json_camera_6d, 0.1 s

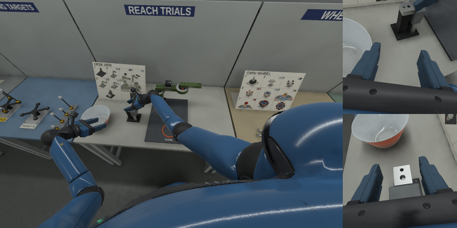R -301 -56 864, -86 25 46, 8 -81 58, 62. L -426 53 746, 44 -23 87, 84 44 -31, 63. Base. Camera 811, 0 -58 -81
{"right": {"position": [-0.301, -0.056, 0.864], "rotation": [-0.512, -0.530, -0.676, 0.076, -0.812, 0.579], "gripper": 0.062}, "left": {"position": [-0.426, 0.053, 0.746], "rotation": [0.308, -0.868, -0.389, 0.842, 0.439, -0.314], "gripper": 0.063}, "base": [0.000, 0.000, 0.000]}

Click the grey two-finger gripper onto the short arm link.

{"right": {"position": [-0.309, -0.048, 0.879], "rotation": [-0.515, -0.526, -0.677, 0.071, -0.813, 0.578], "gripper": 0.062}, "left": {"position": [-0.426, 0.053, 0.746], "rotation": [0.308, -0.868, -0.389, 0.841, 0.439, -0.315], "gripper": 0.063}, "base": [0.000, 0.000, 0.000]}
